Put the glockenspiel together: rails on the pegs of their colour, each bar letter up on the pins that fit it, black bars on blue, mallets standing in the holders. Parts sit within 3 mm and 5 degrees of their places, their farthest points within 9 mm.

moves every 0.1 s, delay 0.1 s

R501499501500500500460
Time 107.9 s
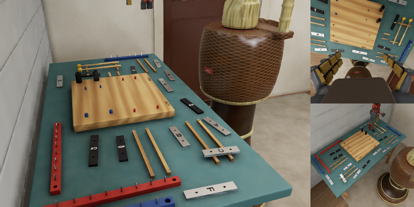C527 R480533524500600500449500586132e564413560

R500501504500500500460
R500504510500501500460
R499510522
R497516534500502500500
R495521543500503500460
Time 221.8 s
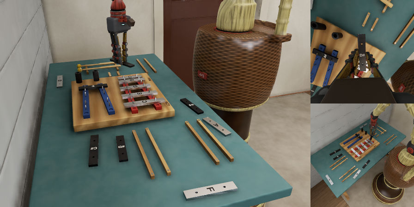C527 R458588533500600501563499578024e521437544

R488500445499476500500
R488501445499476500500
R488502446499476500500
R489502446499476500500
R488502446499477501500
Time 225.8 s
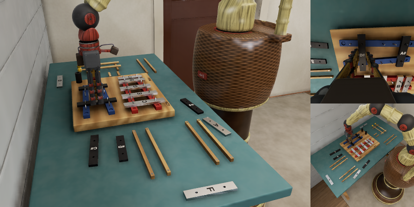C527 R443602468500600500472500596034e509462509

hold
hold
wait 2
R500493501500500500505
R500486500
R501478495500497500500
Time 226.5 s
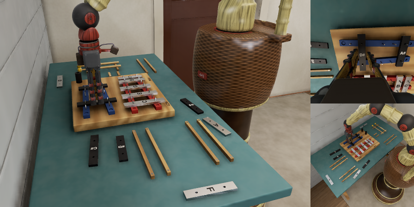C527 R443599468500600500472500596031e509461509

R503476489500491500500
R504480476500481500500
R505487462500471500500
R507493452500464500500
R508497448500460500500
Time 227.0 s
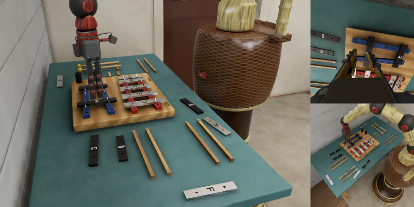C527 R445591453500600501438499578036e513460502

R508502448499459500500
R508509449499460500500
R507516451499462500500
R507522453499463500500
R506523457499466500500
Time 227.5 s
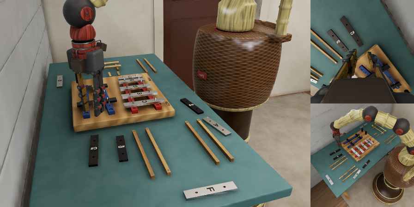C527 R449597427500600501402500519036e514474488

R506522462499470500500
R504516473499478500500
R503510483499486500500
R501503494
R500500499499498501500
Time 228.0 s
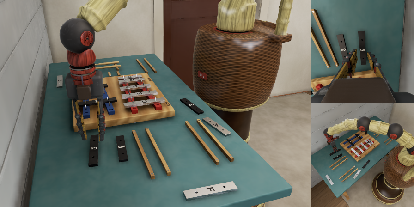C527 R450605414500600501401501484036e514486480

hold
hold
R500504501
R500510501
R500516501
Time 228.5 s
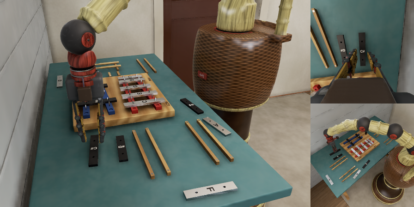C527 R450606413500600500401500483036e514488480

R500518501
R500515501
R500510501
R500503500
hold
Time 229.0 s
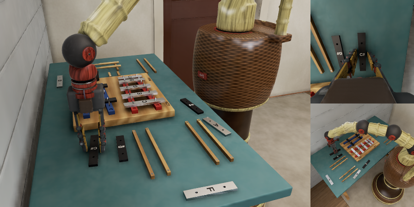C527 R450613413500600500401500483036e513493479

hold
R500499502499500500479
hold
hold
hold
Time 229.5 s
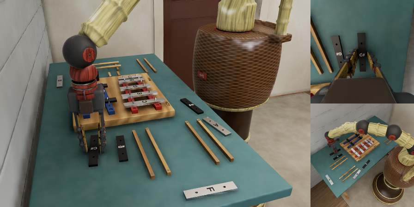C527 R450614413500600500401500484036e513492479

hold
hold
hold
hold
hold
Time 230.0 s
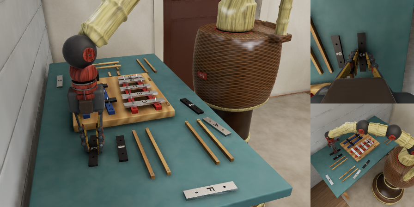C527 R450614413500600500401500483024e513492479

hold
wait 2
R501493501
R501485502500501500500
R500474506500505500500
R499466512500510500500
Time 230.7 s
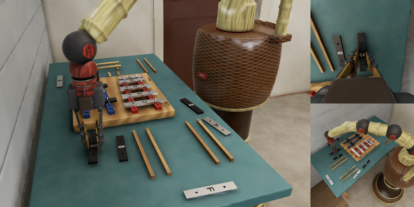C527 R450609414499600500401499486024e514488480

R498463524500520499500
R497464535500530499500
R496468542501536499500
R496472544501538500500
R496483546501540500500
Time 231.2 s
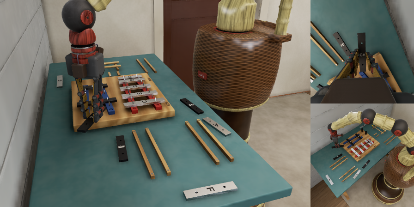C527 R448591433499600499410500544024e515468491

R497492547501540500500
R497499546500540499500
R496501545500540500500
R497505541501536500500
R498508534501530500500
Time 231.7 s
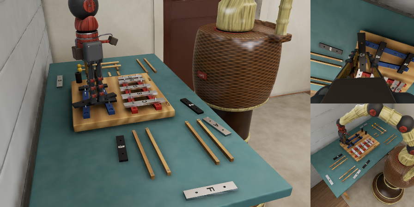C527 R446592455499600500458500591024e514459503

R499510523501520500500
R499511513500510500500
R500507505500504500500
hold
hold
